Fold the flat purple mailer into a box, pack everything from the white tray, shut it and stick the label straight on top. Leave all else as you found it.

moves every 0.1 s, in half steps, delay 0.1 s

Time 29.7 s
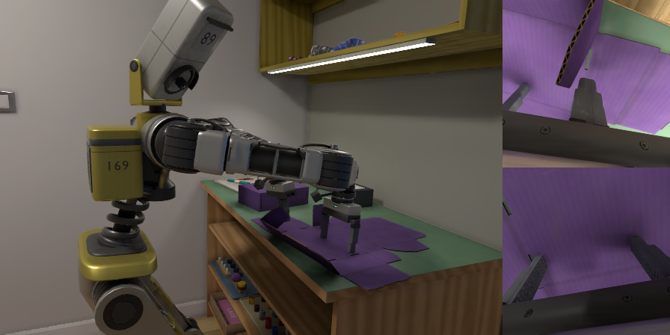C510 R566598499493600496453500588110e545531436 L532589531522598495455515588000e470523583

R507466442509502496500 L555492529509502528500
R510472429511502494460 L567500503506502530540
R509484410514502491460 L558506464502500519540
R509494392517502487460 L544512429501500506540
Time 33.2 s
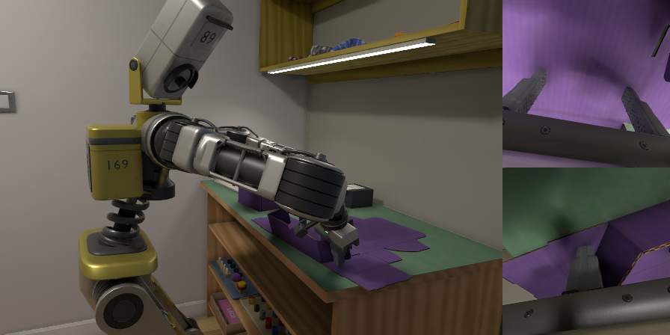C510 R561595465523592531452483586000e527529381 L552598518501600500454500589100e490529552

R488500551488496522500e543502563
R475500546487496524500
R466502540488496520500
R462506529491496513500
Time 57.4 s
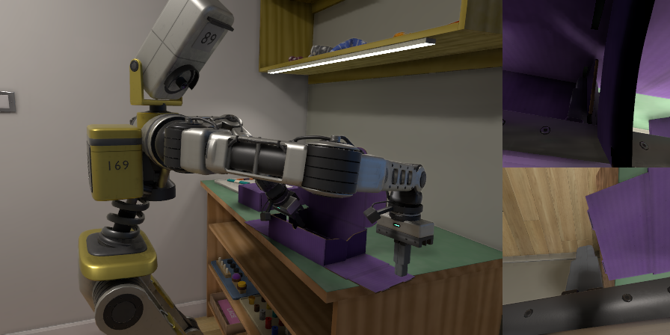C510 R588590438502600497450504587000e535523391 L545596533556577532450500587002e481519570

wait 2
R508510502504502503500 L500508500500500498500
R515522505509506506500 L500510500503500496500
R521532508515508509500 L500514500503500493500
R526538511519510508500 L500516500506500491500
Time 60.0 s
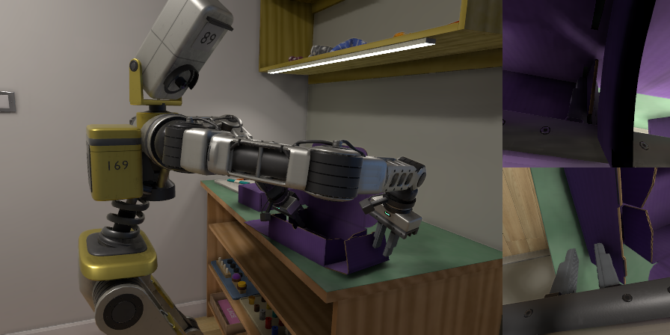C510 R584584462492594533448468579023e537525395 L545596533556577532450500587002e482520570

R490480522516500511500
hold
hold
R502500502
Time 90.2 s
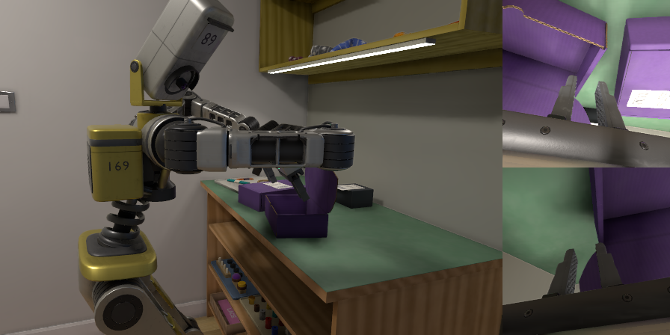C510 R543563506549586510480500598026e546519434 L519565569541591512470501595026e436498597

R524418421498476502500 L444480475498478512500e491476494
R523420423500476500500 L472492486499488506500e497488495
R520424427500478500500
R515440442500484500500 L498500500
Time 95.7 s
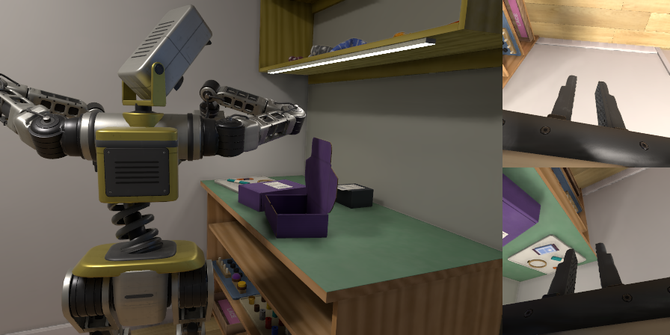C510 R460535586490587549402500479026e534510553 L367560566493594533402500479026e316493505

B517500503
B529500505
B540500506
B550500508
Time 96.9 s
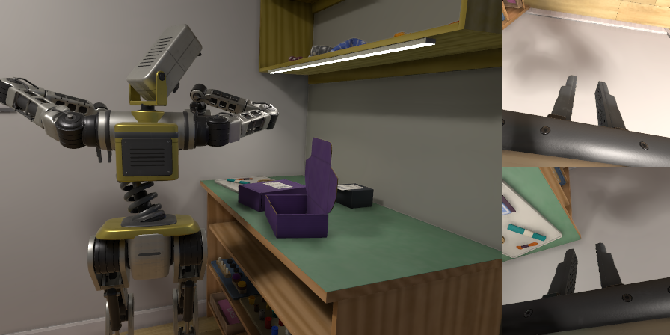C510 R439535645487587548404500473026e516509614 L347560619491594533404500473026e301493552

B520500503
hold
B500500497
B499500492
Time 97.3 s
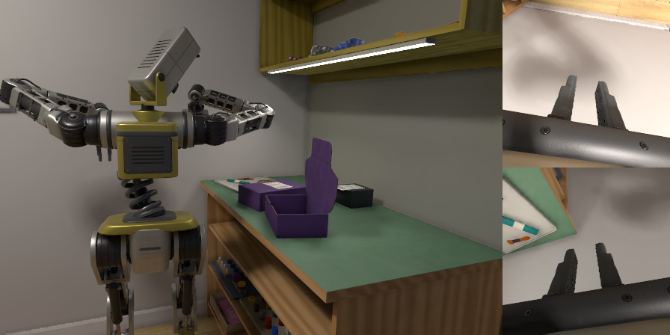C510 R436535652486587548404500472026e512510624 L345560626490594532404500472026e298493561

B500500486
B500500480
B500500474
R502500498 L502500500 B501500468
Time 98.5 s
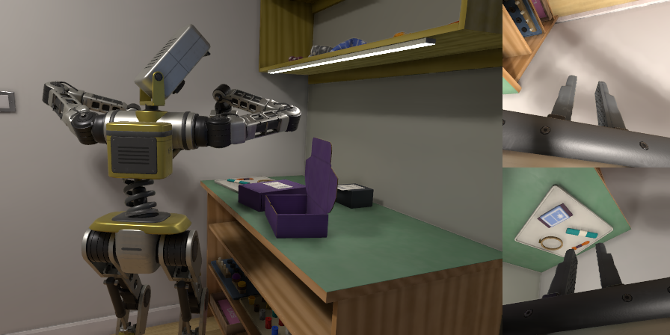C510 R475535638504587550400500507026e535510589 L380560645502594534400500507026e312493598

B500500429
B500500426
B500500423
B500500421
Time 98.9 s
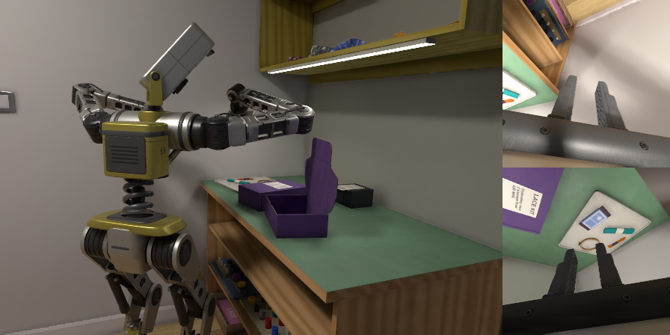C510 R496535623515587548404500529026e544510562 L406560651510594533404500529026e328493620

B500500419
B500500418
B500500418
B500500417
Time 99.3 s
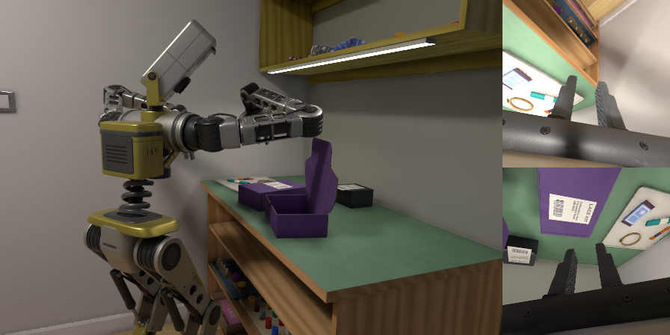C510 R515535601526587543415500552026e546510530 L435560651517594529415500552026e352493640

B500500416
B500500417
B500500418
B500500419
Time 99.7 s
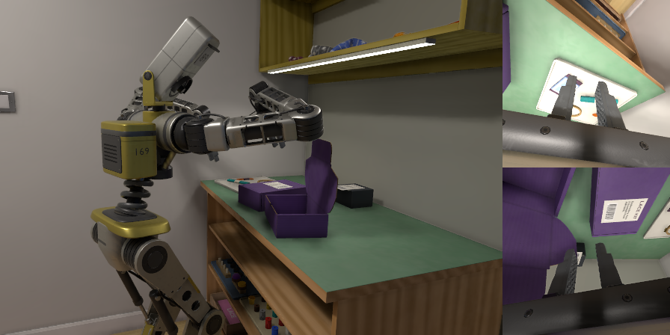C510 R528535574536587534431500572026e540510497 L463560643524594524431500572026e380493654

B500500421
B500500423
B500500425
B500500428
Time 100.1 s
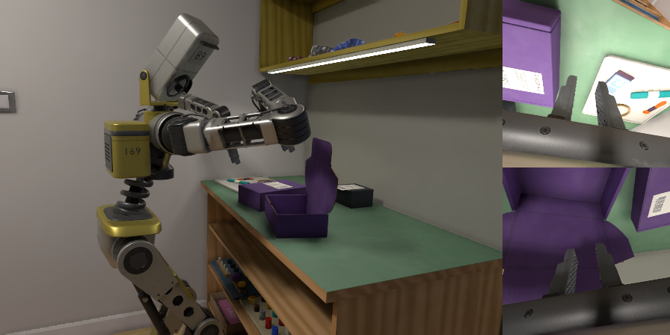C510 R534535546544587524451500587026e526510469 L488560629529594517451500587026e410493660

B500500431
B500500435
B500500438
B500500442
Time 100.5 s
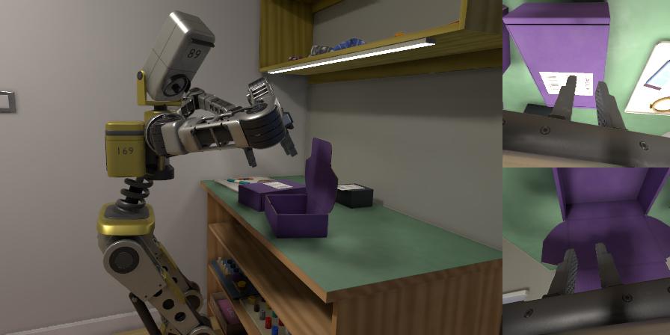C510 R533535522548587515470500595026e509510447 L505560612532594510470500595026e437493659

B500500447
B500500452
R500500502 L500500502 B500500457
B500500462
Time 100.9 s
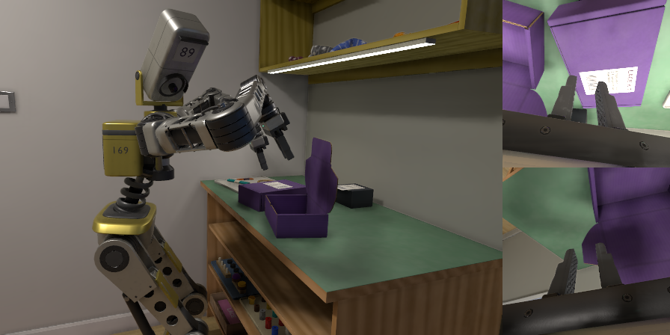C510 R529535503550587507486500599026e493510433 L516560597534594505486500599026e457493654

B500500467
B500500473
B500500479
B500500484
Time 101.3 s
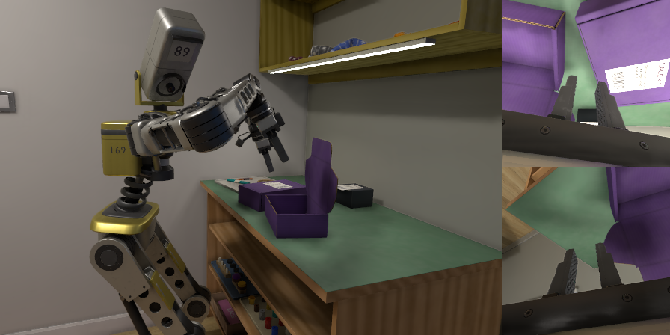C510 R525535493550587502495500600026e481510426 L522560588534594502495500600026e469493649

R502500502 L500500502 B500500490
hold
hold
hold
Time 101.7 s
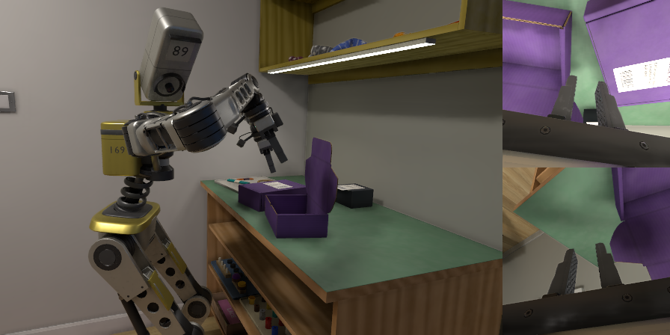C510 R525535491550587501498500600026e478510424 L523560586534594501498500600026e472493648

hold
R505506497500508500500 L496498522500496502540
R510514492502520502500 L488496549499492504540
R517522487503534505500 L481496578497488506540
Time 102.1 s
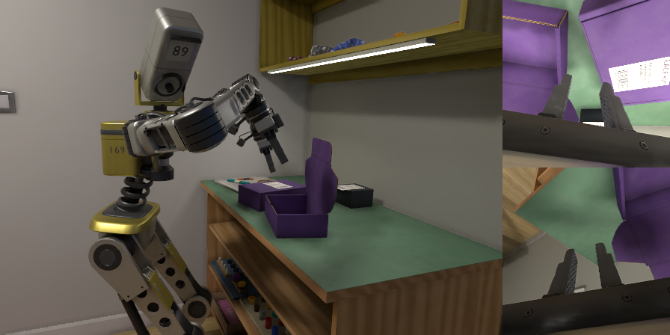C510 R525536490550587499502500600026e478510425 L522560589533594502495500600053e471494649

R524532480505550505500 L476494601497484507540
R532544474505566507500 L476492613498480510532
R537554466506580509500e527494528 L476492615498480510500
R539558465509588508500e525484529 L474492615498482510500
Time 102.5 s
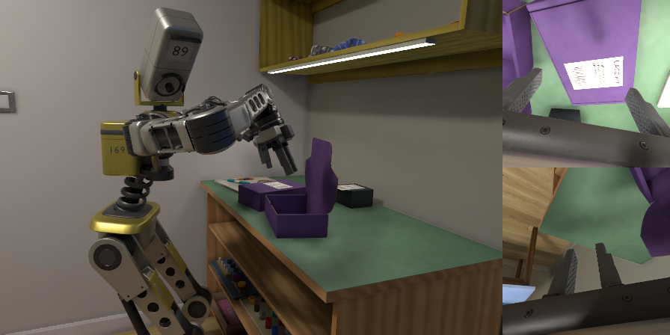C510 R531545485541590482544498590026e483511428 L517558611527596503483502598110e455503661

R539554469513592507500e526490532 L473492617498480510500
R539546475521594506500 L473492617498480510500
R540536483528592503514 L475492617500480510500
R538520495539586497500 L475490619500480508500
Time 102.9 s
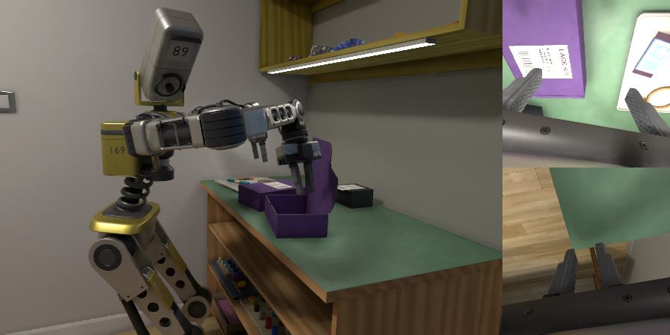C510 R540556479518595473592494538029e489510435 L511557637520598504469503595110e438515667

R535504507547582491500 L473490619498480508500
R536488515554578484500 L473488617498480510500
R537476521559574477500 L475490617500480510500
R539468522562570473500 L476490615500480510500
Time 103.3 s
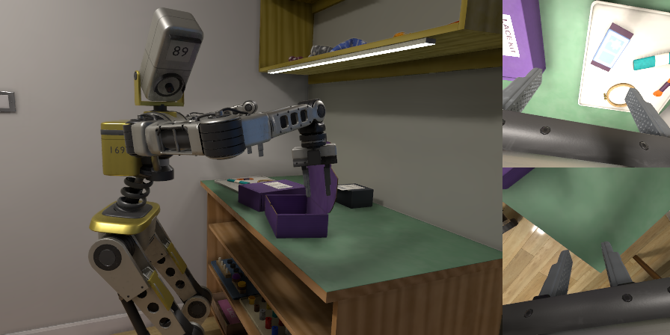C510 R549556481517599501595484473040e488515433 L505555663512599504455502589110e430523668

R540462526564564474500 L475490609498482508500
R543456541569544479500 L481492586499486506500
R546454558573518482500e481524482 L488494561501490504500
R538462566560476485500 L496496532
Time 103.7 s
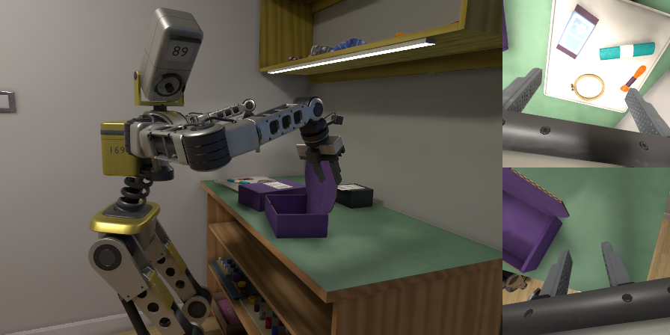C510 R558547489540584538573496432040e481520426 L500553684507600503444501583110e429523668

R525472572541436488500 L500498508502498502500
R517480571531422490500
R512484563525422488500 L502500500
R508486553520432490500
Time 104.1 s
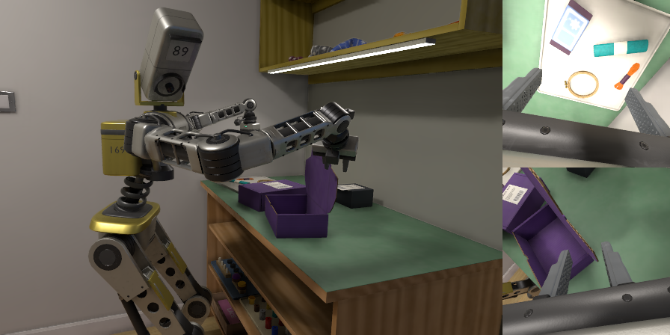C510 R563541504518563575596507472040e488526433 L499553686505600504443500582110e430522668

R506488542516446491500
R503490527511462494500
R501494516507476497500
R501498506504488499500
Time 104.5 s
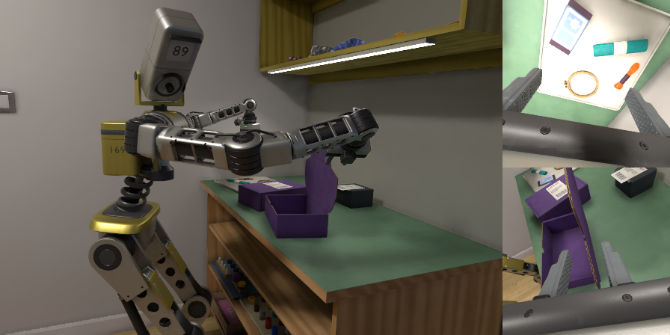C510 R564538512491554584600502509040e500525451 L500553686505600504443500582110e430522668

hold
hold
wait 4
R500500498
hold
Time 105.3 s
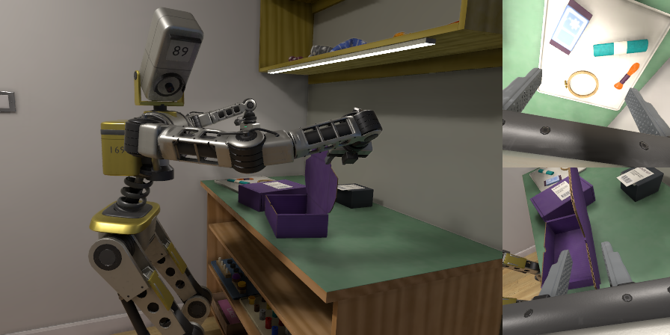C510 R564538512488553584599502513040e501525454 L499553686505600504443500582110e430522668

hold
hold
L506508503500508500460
L513516509500520500460
L522528512500534502460
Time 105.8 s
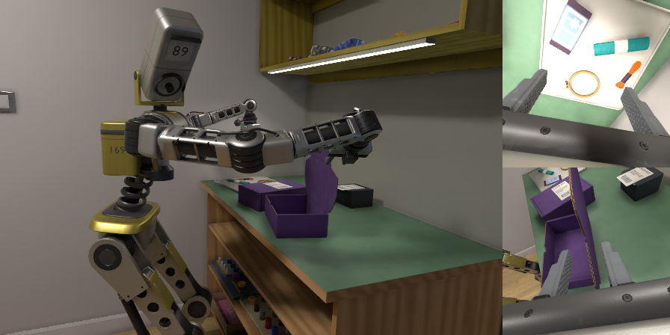C510 R564538512488553584599502512040e501525454 L500554687506600504447500585082e431522668

L530538516499548504460
L539548520499562506468
L544554523499570506500
L541552522499566504500
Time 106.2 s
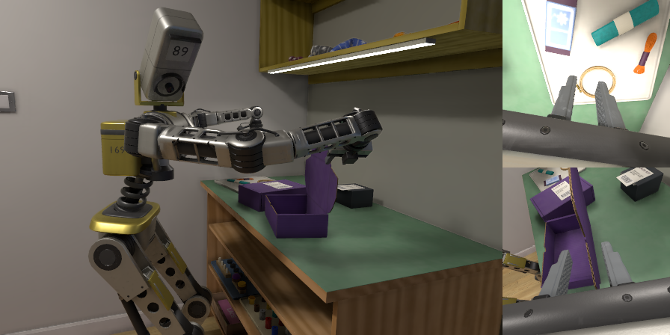C510 R564538512488553584599502512040e501525454 L508563690503600501485500599026e437518667

L533542519500554502500
L524530513502540502500
L515518509502526502500
L507508503500512500500
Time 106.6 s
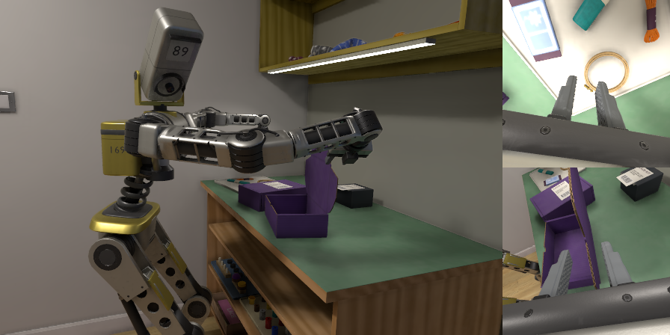C510 R564538512488553584599502512040e501525454 L514572694500600500522500598026e448515665

hold
L500500500
hold
L500502500
L504516499
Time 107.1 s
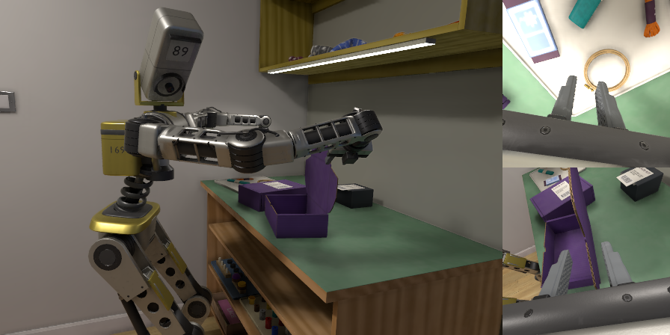C510 R564538512488553584599502512040e501525454 L515572694500600500525500597026e449515665

L506534499e509496496
L513558498e517506495
L515574497e525518495
L511578496e524522494
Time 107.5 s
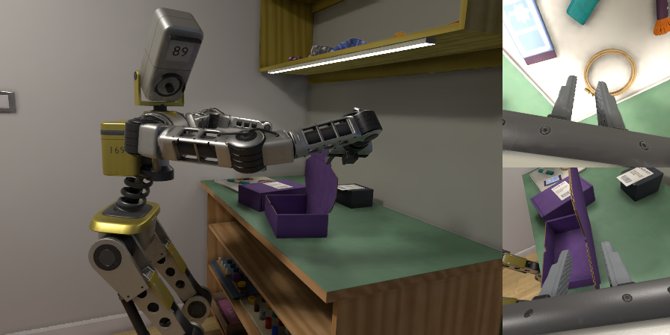C510 R564538512488553584599502512040e501525454 L517582694500600500524500597026e451516664

L509564498
L504550499
L500538500
L500520500
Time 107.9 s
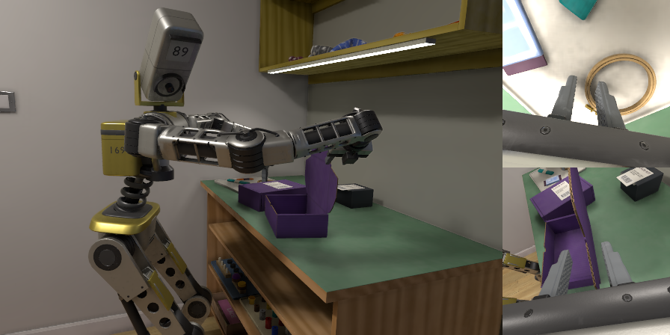C510 R564538512488553584599502512040e501525454 L518596694500600500524500597026e456520663

hold
L500500500
L500500500500500500481
hold
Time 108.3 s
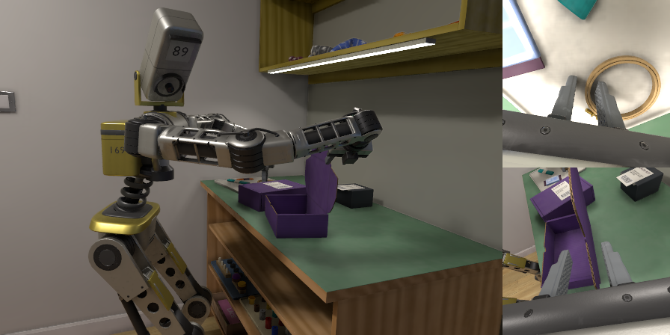C510 R564538512488553584599502512040e501525454 L518597694500600500524500597024e457521663

hold
L500500500500500500497
hold
hold
L500476500
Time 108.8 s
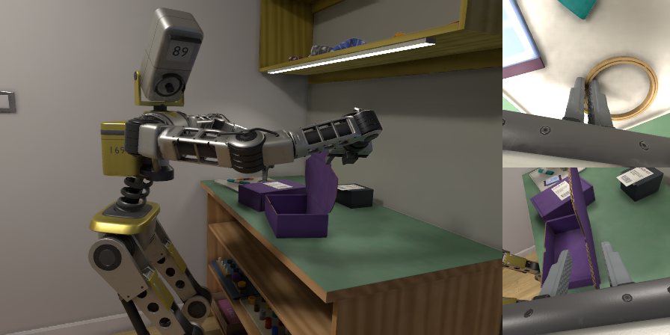C510 R564538512488553584599502512040e501525454 L518597694500600500524500597006e457521663

L500448500
R500500500 L500414500
L502394492
L503400464500498500500
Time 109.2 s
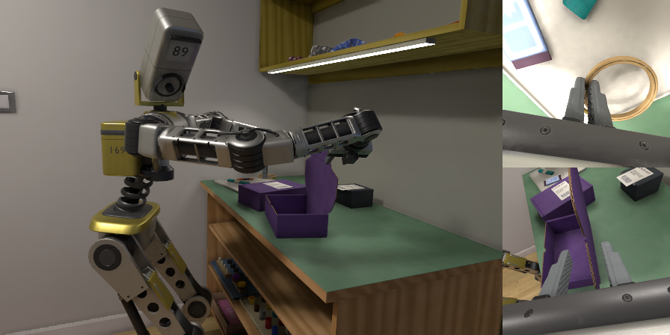C510 R564538512488553584599502512040e501525454 L518586694500600500524500597006e454518664

L507418432500496502500e477478504
L510452404500494502500e483486503
L514486385500492500500e494490501
L513500378500490500500e504494499
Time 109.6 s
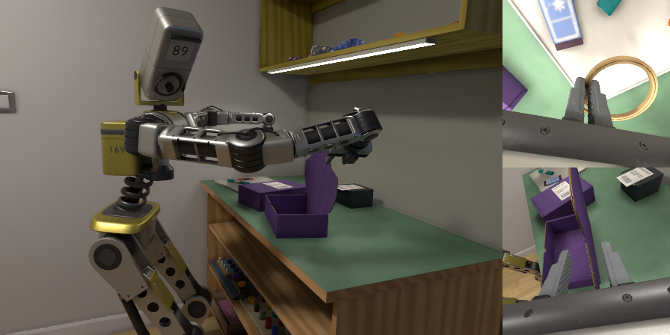C510 R564538512488553584599502513040e501524454 L520568680500600500522500598006e449514665

L514500376500490502500
L514500376498492502500
L516500375498492500500
L514500374498492500500
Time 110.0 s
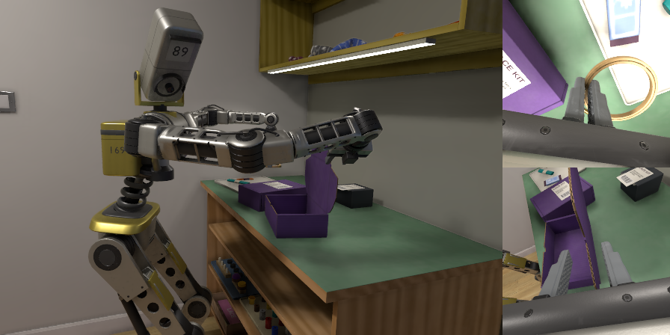C510 R564538512488553584599502512040e501525454 L523568653500600501515499599006e452512664

L514500376498492500500e549478477
L513500378498490500500e557474470
L516500377498490500500e562476463
L514502376500492500500e568480456
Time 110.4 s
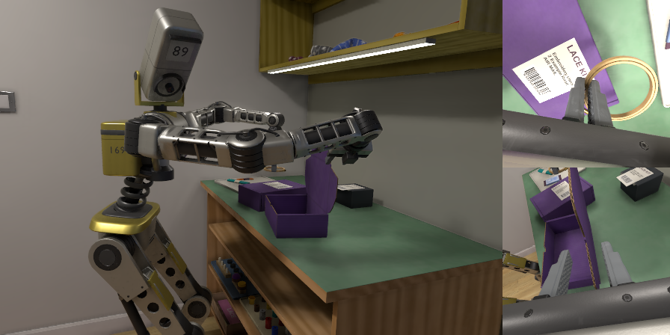C510 R564538512488553584599502512040e501525454 L526568625500600501508499600006e463508659

L513502378500492500500e569480448
L513504378498492500500e569480440
L515506379498492500500e568484432
L516506377498490500500e568488424
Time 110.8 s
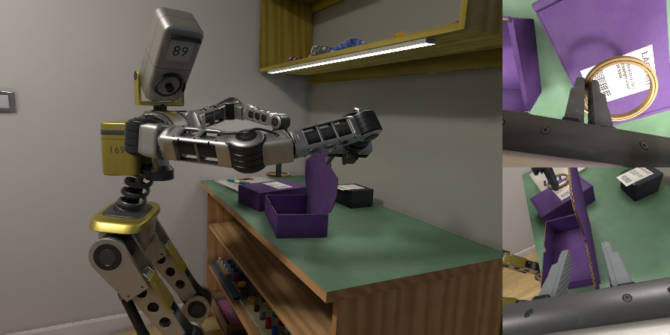C510 R564538512488553584599502512040e501525454 L529569598500600501502499600006e478503647

L515508379498490500500e565494417
L515510379500492500500e558498413
L513510378500492500500e553502404
L515508379498492500500e546504401
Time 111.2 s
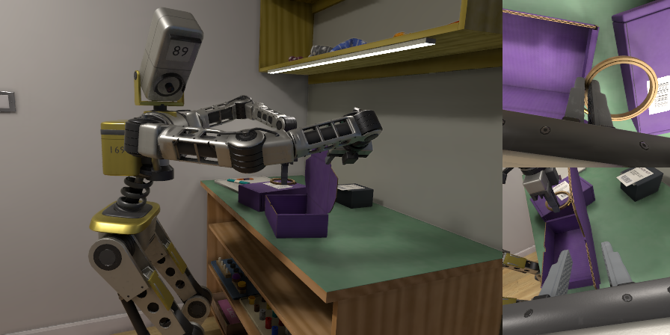C510 R564538512488553584599502512040e501525454 L533571571500600501495499600006e493501628

L514514385498492500500e538510401
L511548412e527526422
L507584444500496498500
L505598476
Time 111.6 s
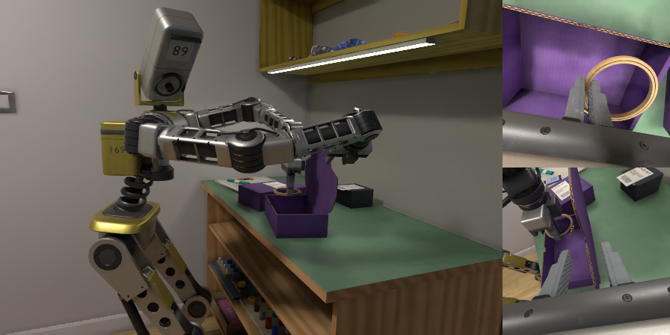C510 R564538512488553584599502512040e501525454 L536576546499600500489500599006e501504607

L501592496
L500570502
L502544502
L502520502
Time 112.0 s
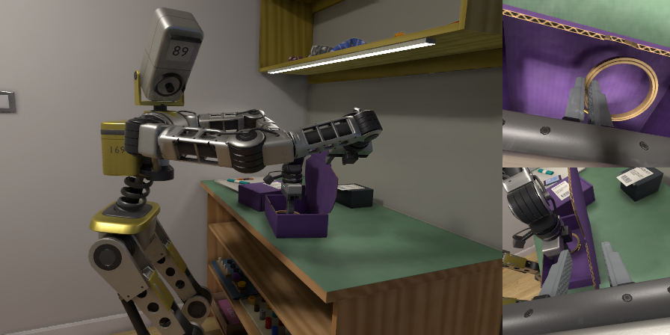C510 R564538512488553584599502512040e501525454 L536595543500600500488500599006e504515602

hold
L500500500
hold
L500500500500500500516
hold
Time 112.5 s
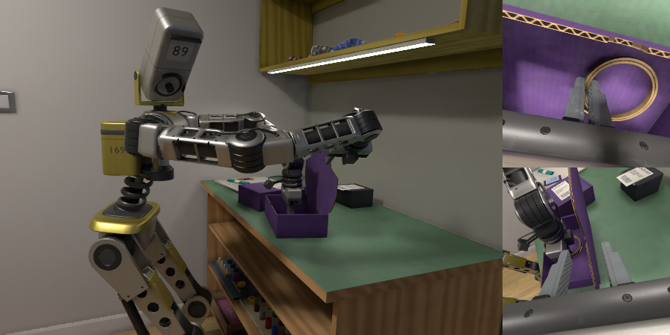C510 R564538512488553584599502512040e501525454 L536598543500600500488500599006e504517602

hold
hold
L500496500
L500474502e497478506
L500446502e497466507
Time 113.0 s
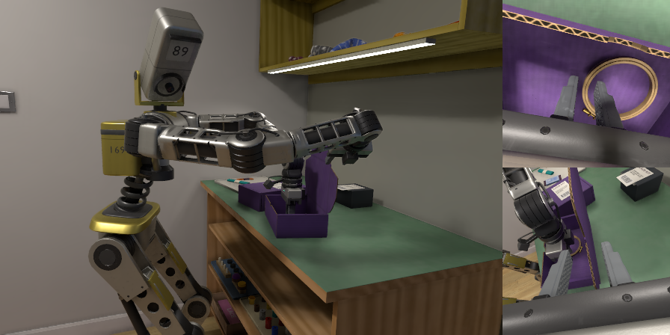C510 R564538512488553584599502512040e501525454 L536598543500600500488500599022e504517602

L499412504e491450517
L498390512e488442522
L485406544500500502500e480448549
L474438581500498502540e469460584
